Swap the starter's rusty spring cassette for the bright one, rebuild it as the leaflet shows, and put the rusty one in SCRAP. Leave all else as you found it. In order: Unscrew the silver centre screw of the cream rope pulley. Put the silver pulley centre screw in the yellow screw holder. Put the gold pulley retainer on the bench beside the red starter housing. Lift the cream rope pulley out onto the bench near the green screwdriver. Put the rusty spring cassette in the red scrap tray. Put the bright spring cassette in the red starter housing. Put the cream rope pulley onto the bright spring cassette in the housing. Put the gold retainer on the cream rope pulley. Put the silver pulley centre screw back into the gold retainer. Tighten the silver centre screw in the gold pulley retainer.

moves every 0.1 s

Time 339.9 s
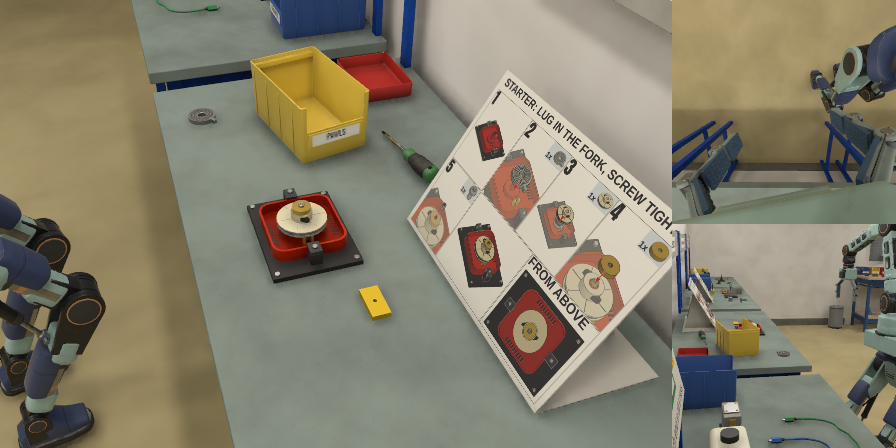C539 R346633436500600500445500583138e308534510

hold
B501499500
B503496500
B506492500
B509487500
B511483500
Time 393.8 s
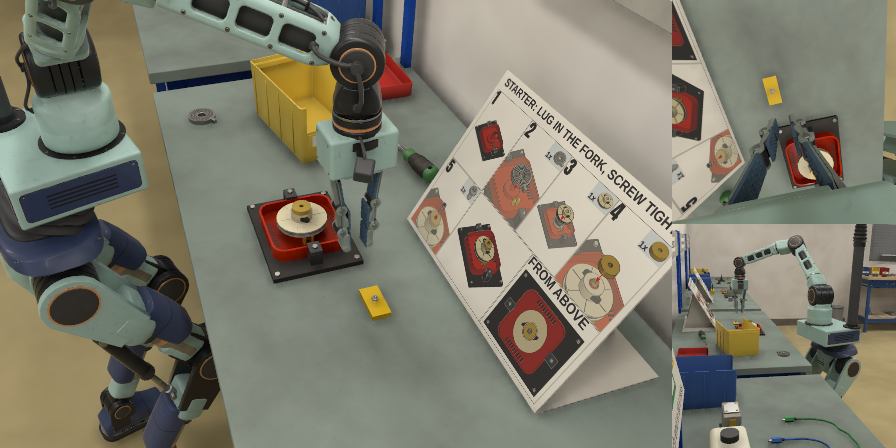C539 R503656438501600499407500464025e420559447

R468498545501492501500e476476515
R469499545501492500500e478477518
R470500544501492500500e480479518
R473504538501493501500e485484515
R480512529501495501500e494493508
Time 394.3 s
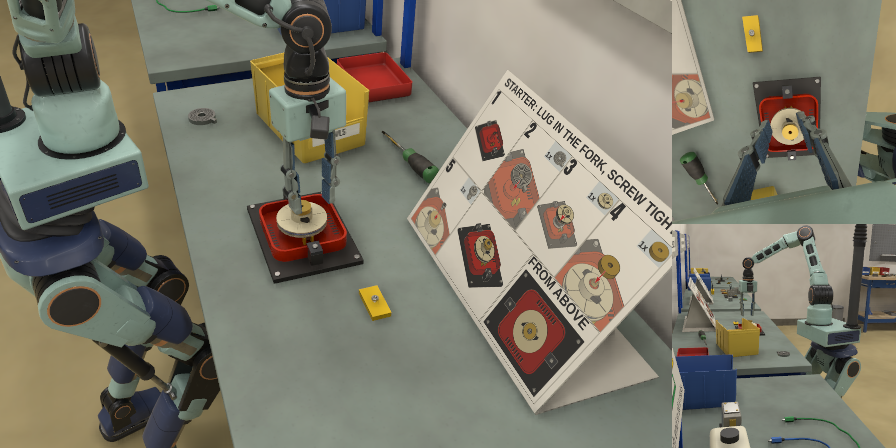C539 R487656461501600499413500451046e408546456

R488518518501497501500
R495517508501498501500
R498511503
R500505500
R500501500
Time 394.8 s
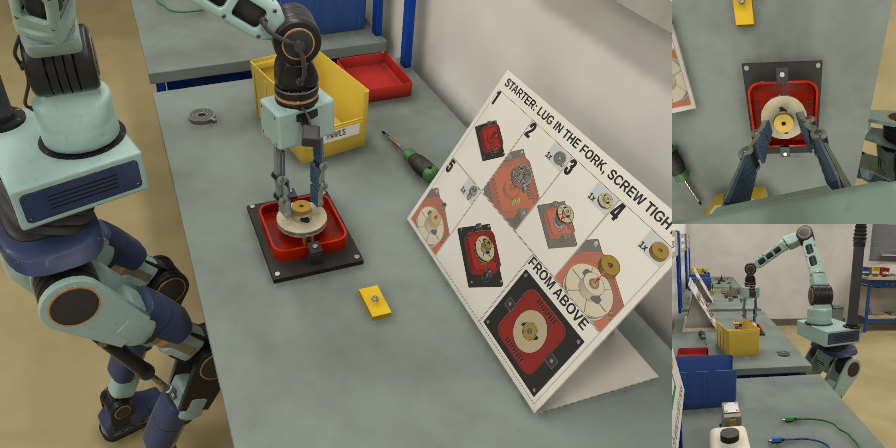C539 R484663466500600500414500448046e410547456

hold
hold
R500500500500500500479
hold
hold
hold
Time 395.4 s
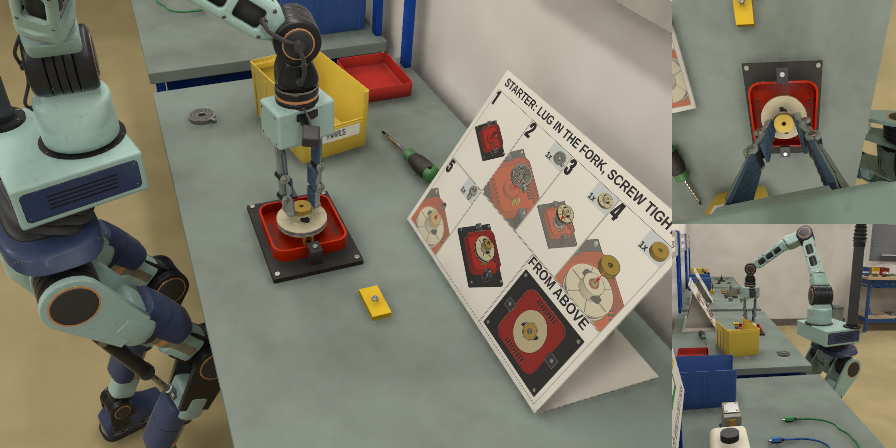C539 R484663466500600500414500448031e410547456

hold
hold
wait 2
R500493499
R499486497500501500500
R496485485500503500500
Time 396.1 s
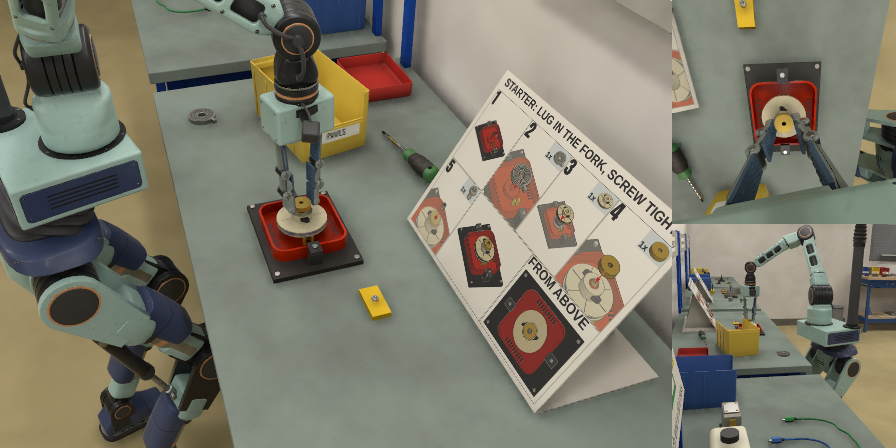C539 R484660466500600500414500449030e408546457

R493491472500506500500
R490499460500508500500
R488505453500509500500
R487507450500510500500
R487508450499510500500
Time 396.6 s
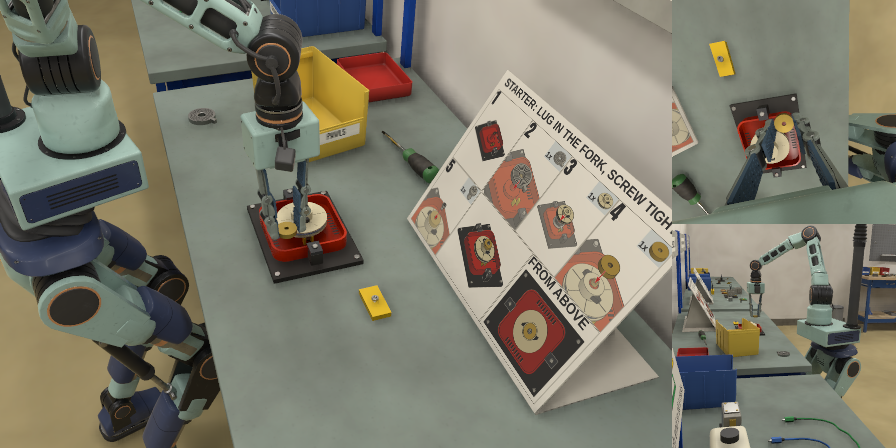C539 R478660444500600501407500462030e402547452

R487510452499510500500e491511483
R488514455499509500500
R491523468500507500500
R496530483
R500528494499501500500
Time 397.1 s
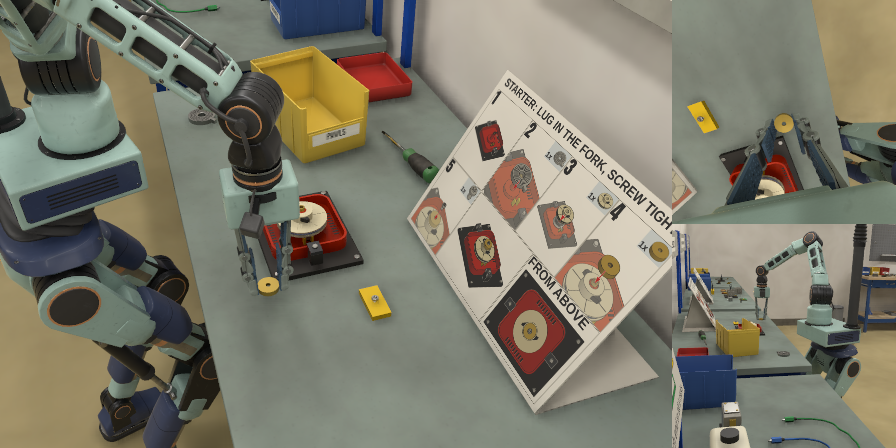C539 R473670425500600501403500475030e400555443

R500522499
R499514501
R500509501
hold
R500501500
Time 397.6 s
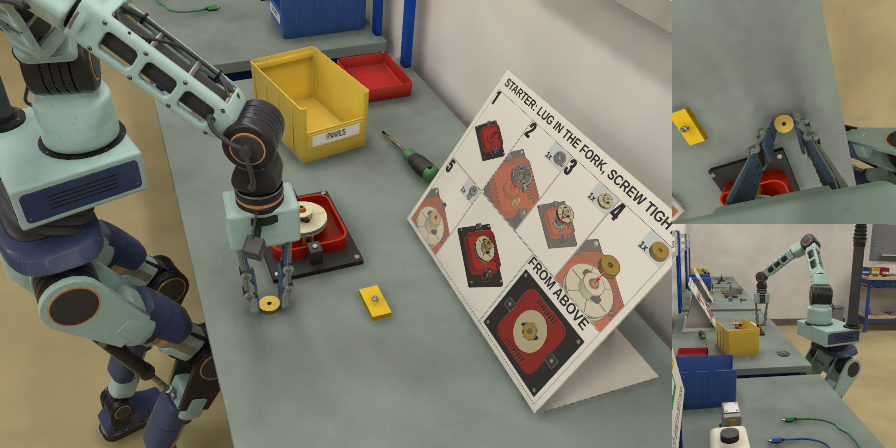C539 R473677424500600500403500475030e403557441

hold
hold
R500501500500500500514
hold
hold
hold
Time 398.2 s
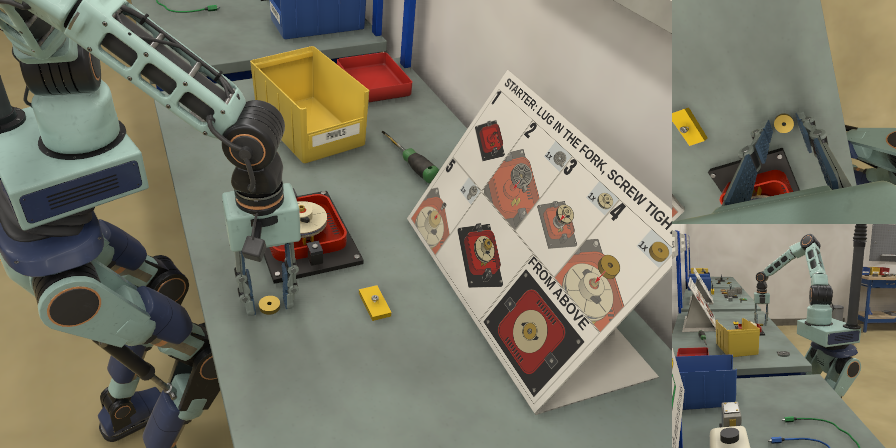C539 R473678424500600500403500475044e403557441

hold
hold
R500495500
R500488500
R500477500
R500467500
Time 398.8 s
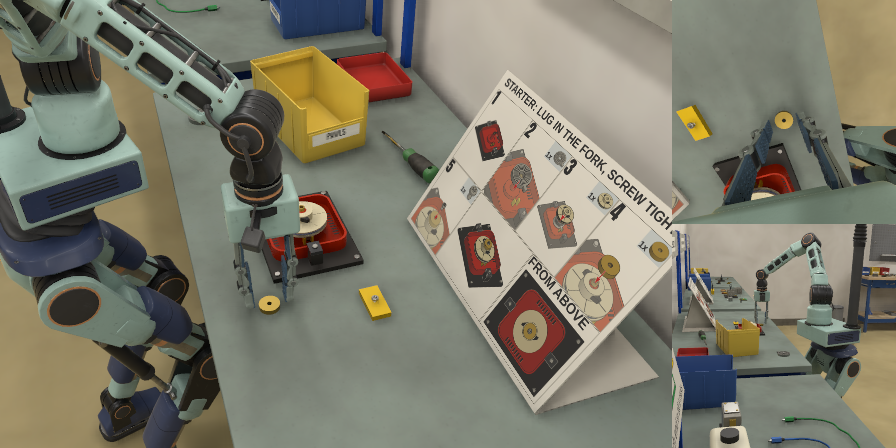C539 R473672424500600500403500475045e401555443

R502461507500499500500e490485514
R505462519500496500500
R509471533500493500505
R511487544500491501500
R514496551500490501500
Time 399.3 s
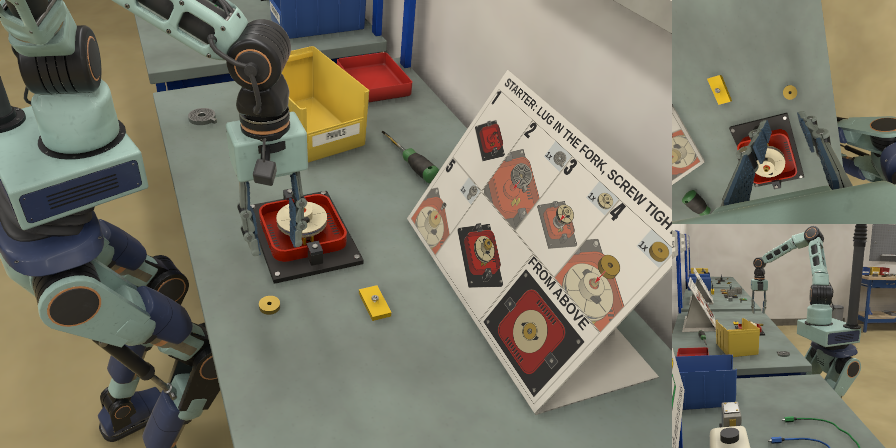C539 R476656437500600499406500467050e399547452

R514500551501490500500
R513502551501490500500
R512505549501490500500
R511512539500492500500e516504501
R506521524500495500500
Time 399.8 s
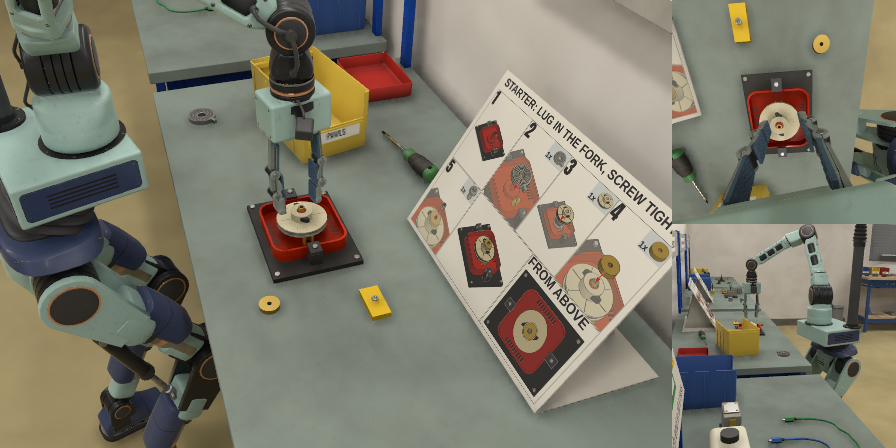C539 R483659463500600499413499451050e407545457

R503523512501497500500
R501518504
R500509500
R500504500
hold
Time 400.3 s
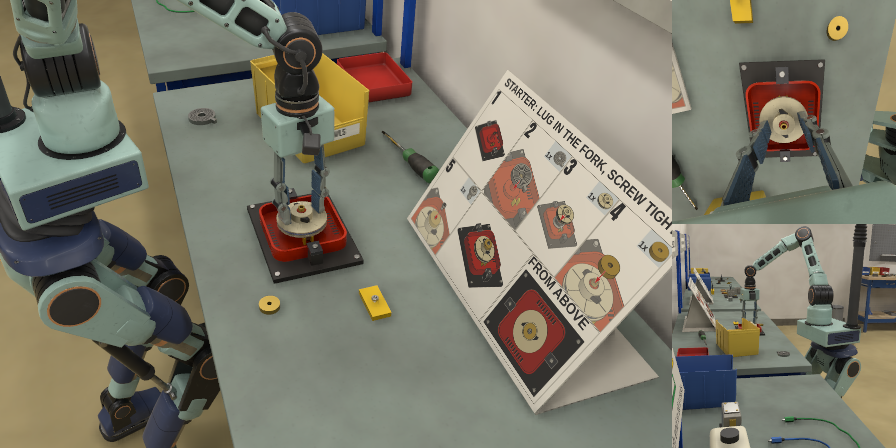C539 R484666466500600500414500448050e411548455

R500500500
R500499499500500500479
hold
R500500500
hold
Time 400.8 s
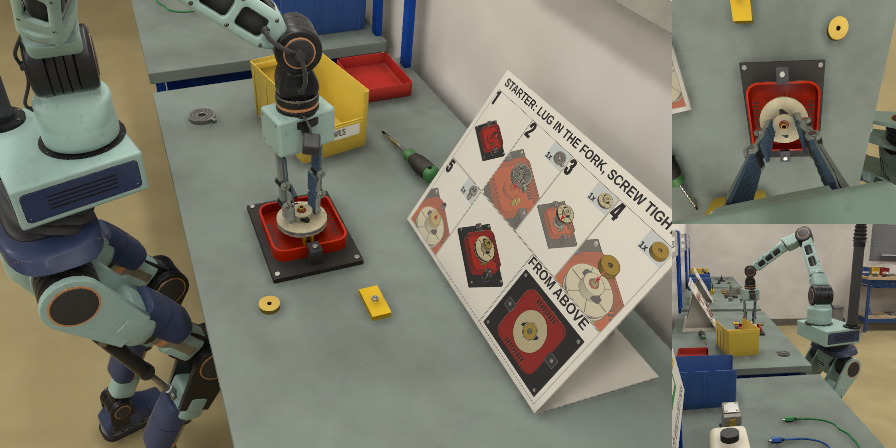C539 R484666466500600500414500448034e411548455

hold
hold
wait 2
R500493500
R500485500
R500479500
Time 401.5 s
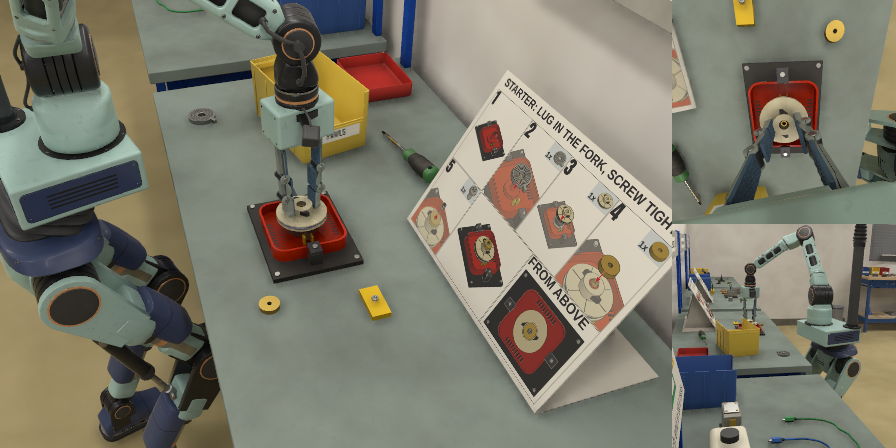C539 R484662466500600500414500448034e410547456

R501478501
R509480509
R517485519500500500500
R527495529
R533504535
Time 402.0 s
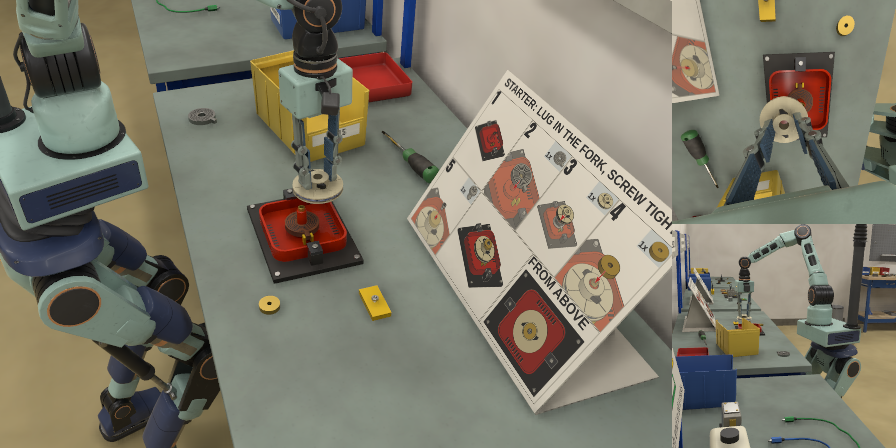C539 R492655476500600500414500448034e413546460

R536509538e540516502
R536508538e539518504
R535509537
R533513536
R524522527
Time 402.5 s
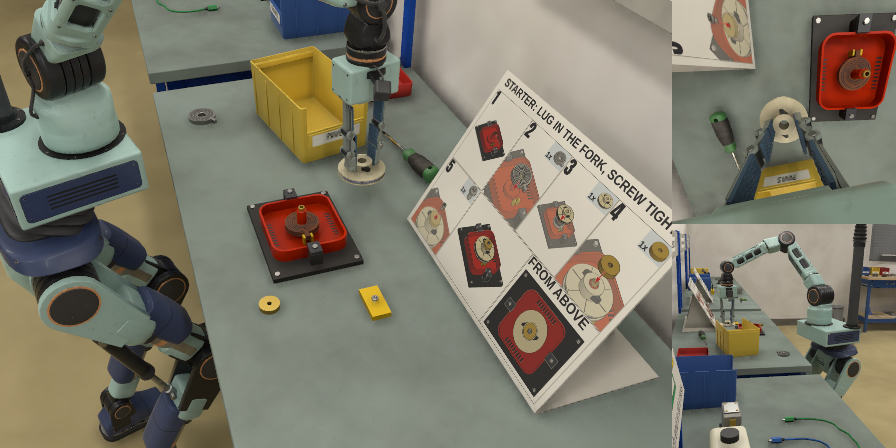C539 R511661495499600500414499448034e435556464

R514530515
R506530505
R501523500
R499515500
R500509500
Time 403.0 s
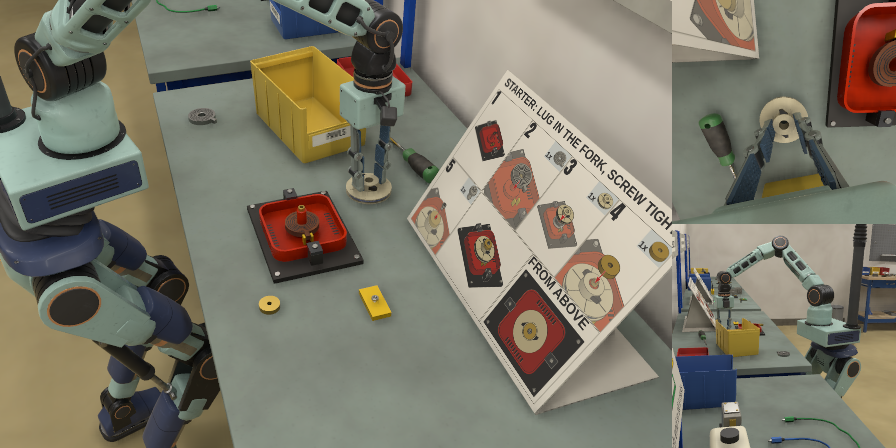C539 R513674498500600500414500448034e443562465

R500504500
hold
hold
R500500500
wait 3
R500500500500500500514
hold
hold
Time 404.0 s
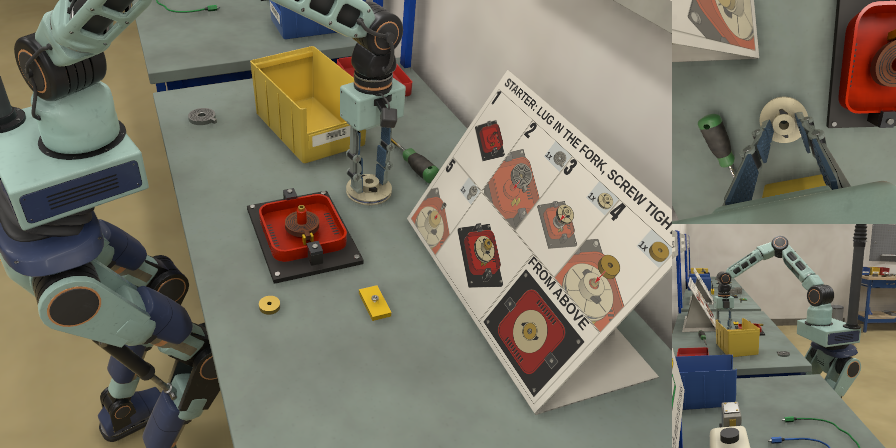C539 R513674498500600500414500448047e443562465

hold
R500498500
R500491500
R498483498
R494476493
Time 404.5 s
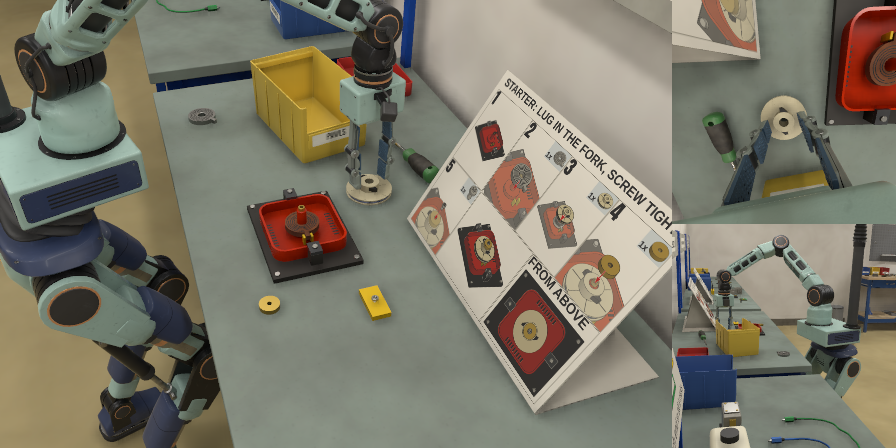C539 R513670498500600500414500448048e442560465

R487475485500500500521
R476482475
R468490466
R465494463e464485486
R466494464
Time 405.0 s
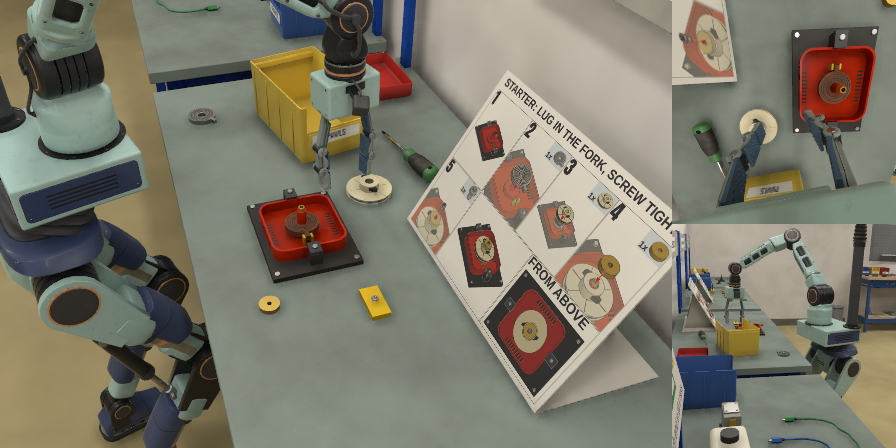C539 R500662483501600500414501448069e425551461

R468494465
R471495469
R475496474
R482497480
R488498487
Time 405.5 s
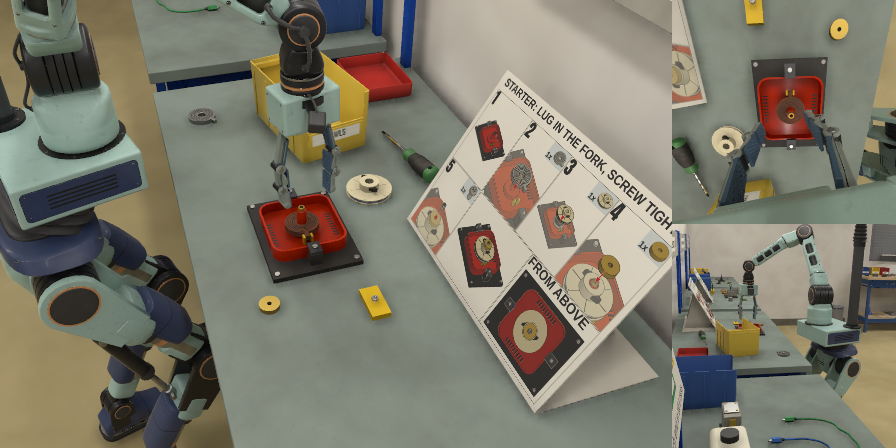C539 R485659468501600500414501448069e410545459

R493499493
hold
hold
hold
R500500499
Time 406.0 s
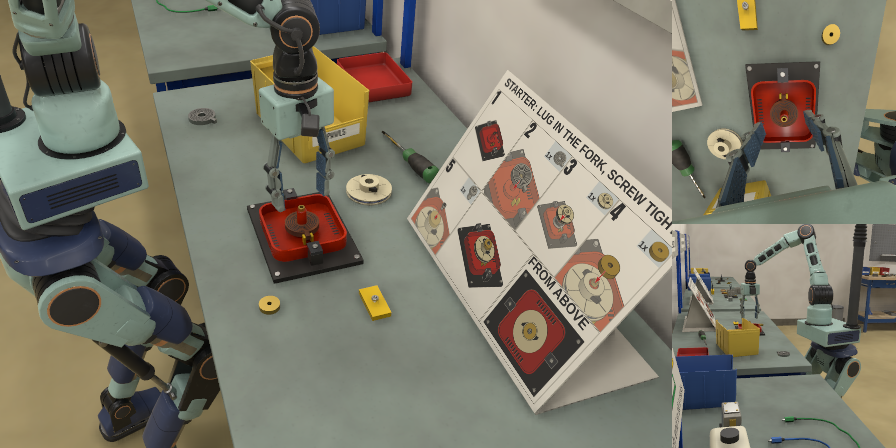C539 R484659466500600500414500448069e408545459

hold
hold
hold
R500508500
R500517500
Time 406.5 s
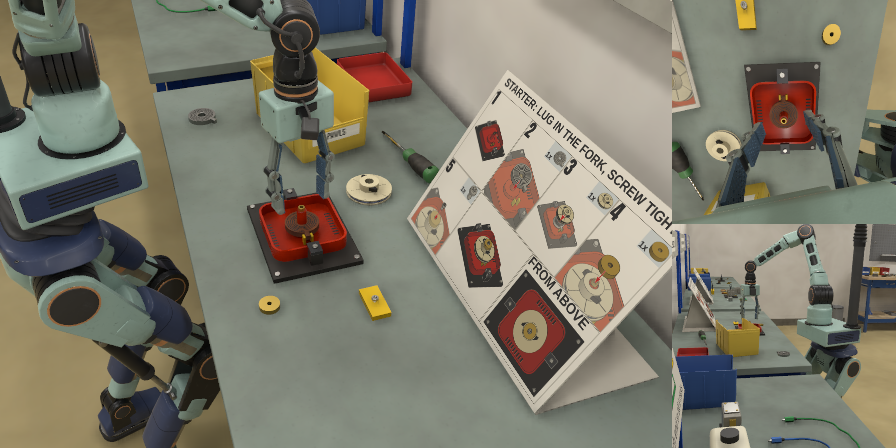C539 R484661466500600500414500448069e409545458

R500524500
R500526500
R500522500
R500515500e506508493
R500507500
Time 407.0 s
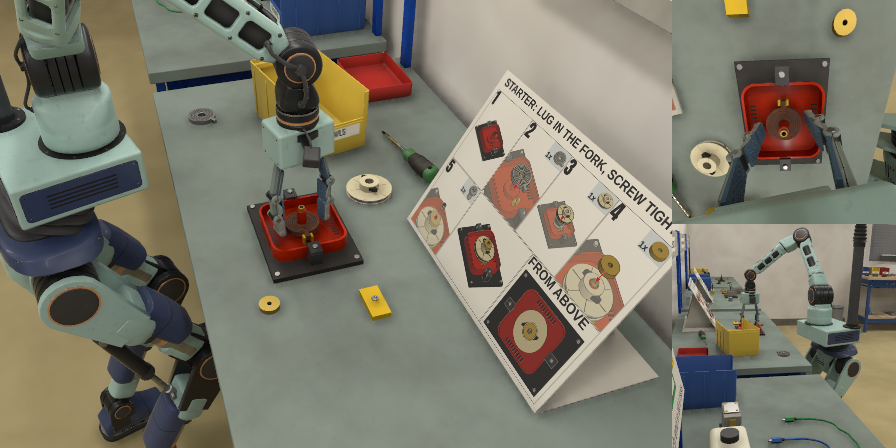C539 R484672466500600500414500448069e414550454

hold
hold
R500499500500500500480
hold
hold
hold
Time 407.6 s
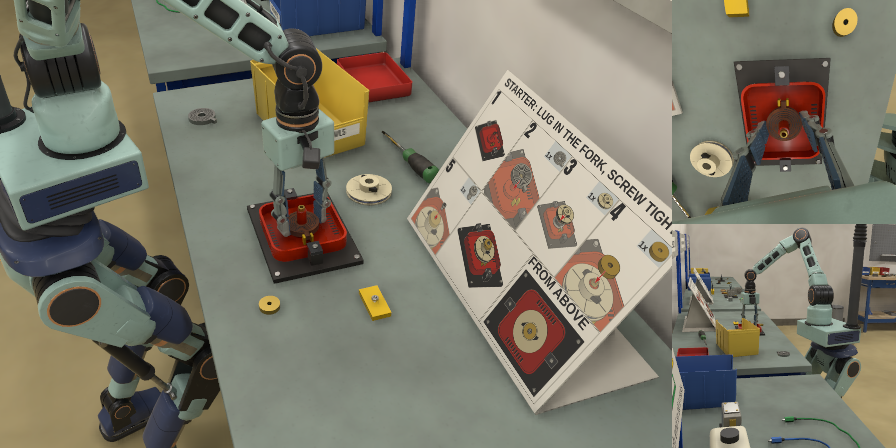C539 R484672466500600500414500448056e414550454

hold
hold
R500493500
R500485500
R500479500
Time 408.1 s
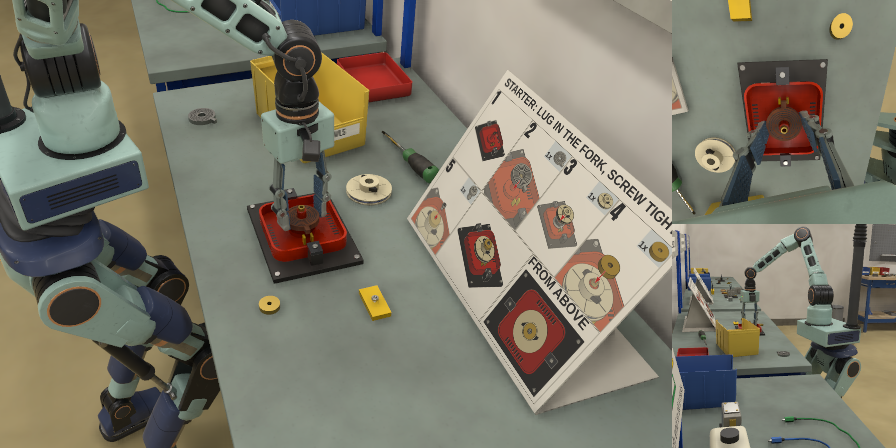C539 R484668466500600500414500448055e412549455

R500477500
R501474502
R503473506
R509476518
R515480532
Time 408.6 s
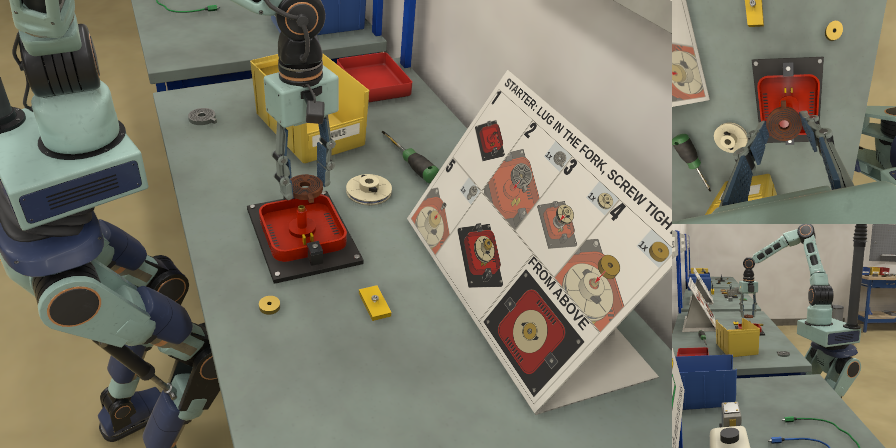C539 R486655471500600500414500448055e409544461

R519482541500499500500
R521483545
R521484545e521503510
R521484545
R520483545
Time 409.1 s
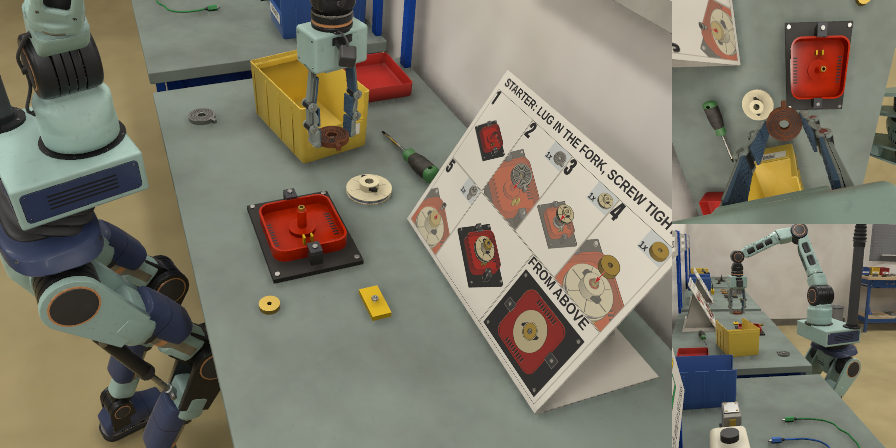C539 R497645495500600499415500448055e419544468

R520483546
R520483547500501500500
R520483546
R519483546501502500500
R518484546501502499500
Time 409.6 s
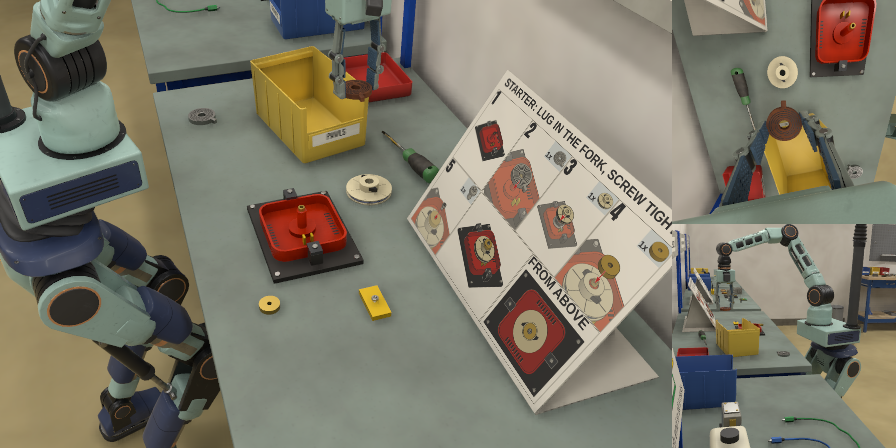C539 R508636521500600500414500450055e432547478

R517487548500502499500
R515491549500502500500e526513523
R513498550e527515523
R511503551e525516527
R509509551e522516529
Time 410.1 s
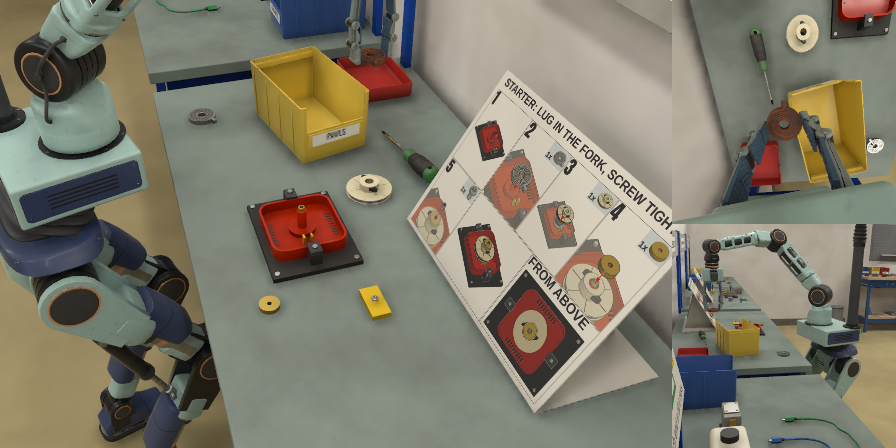C539 R515634548499600499412499452055e446555492

R508513551e521517530
R506516550e519518531
R505519549
R504521547501499499500
R503522546
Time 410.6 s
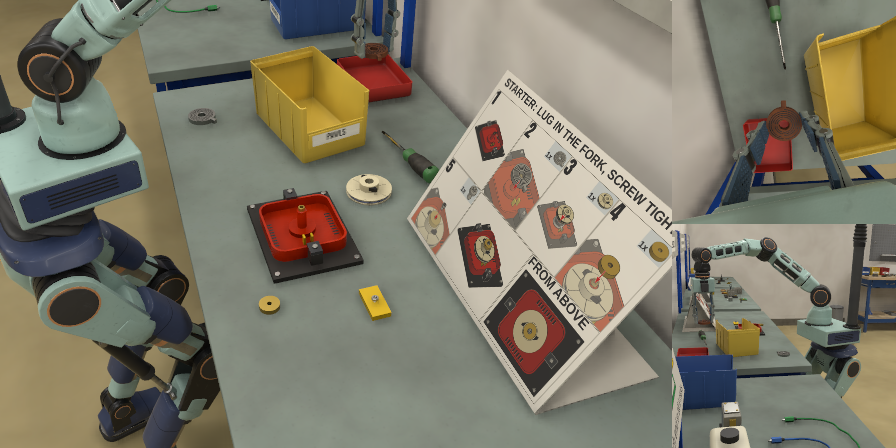C539 R518644575499600500413499451055e457566510

R502523547500499499500
R502524546500498499500
R502524546
R503523542501499499500
R502523532
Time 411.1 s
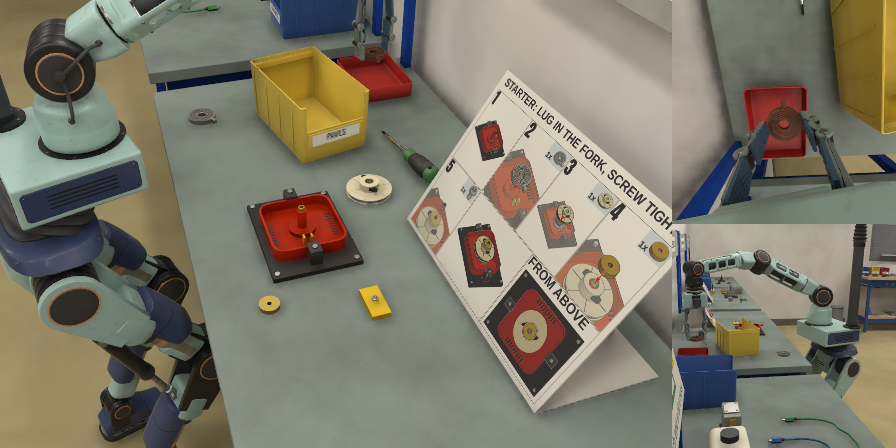C539 R519657598500600499414499449055e461580531

R501523521
R501518511
R501512503
R500506500
R500502500500499500500
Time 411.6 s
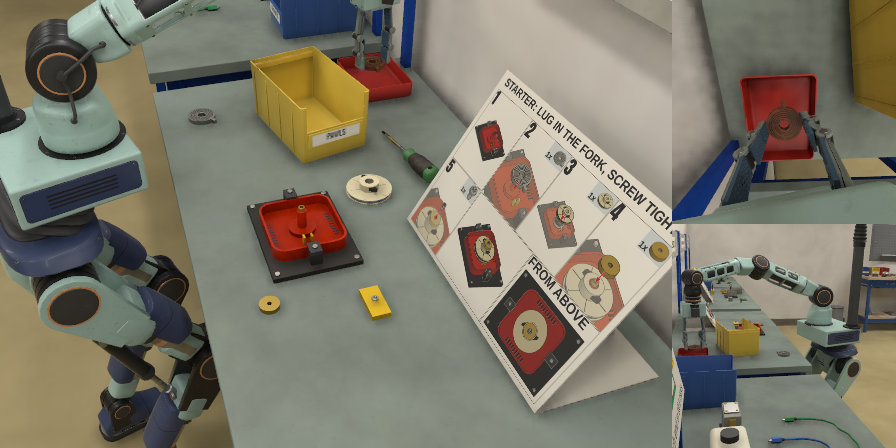C539 R519664602500600500414500449055e462586536

R500499500
hold
hold
R504504497
R507509494
R507517494
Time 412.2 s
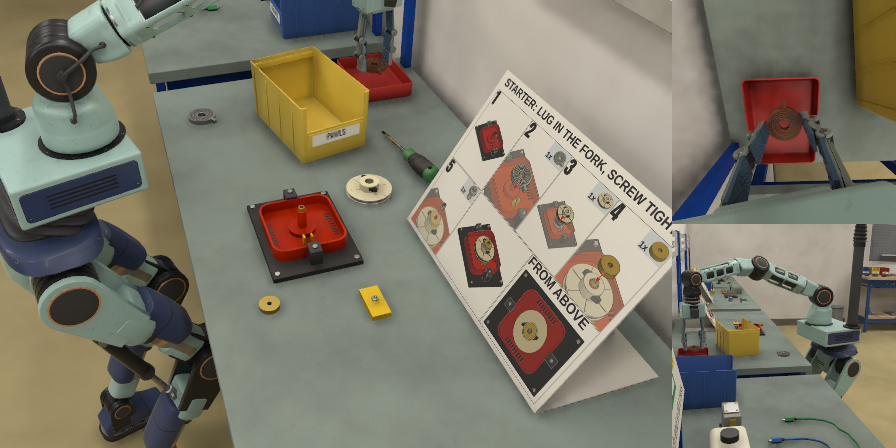C539 R521666601500600500414500448055e463587536

R504522496e506510496
R502522499e506512496
R501517500e504508498
R500511500
R500507500
